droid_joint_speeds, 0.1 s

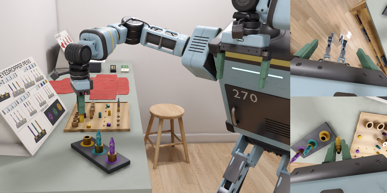R joints -28 120 46 84 107 -78 36, 531 -479 129, -1 0 -100, -35 -94 1, 15. L joints 149 21 -82 108 -57 98 -89, 363 41 326, 0 0 -100, 0 -100 0, 110. Torso joints 382. Base. Camera 1083 392 526, -68 -66 -32, -71 71 2

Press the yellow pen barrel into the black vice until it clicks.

[-0.23, 0.44, 0.05, 0.06, 0.12, 0.26, 0.41, 1.00, 0.00, -0.01, 0.00, 0.00, 0.00, 0.00, 0.00, 0.00, 0.000, 0.000, 0.000, 0.00]
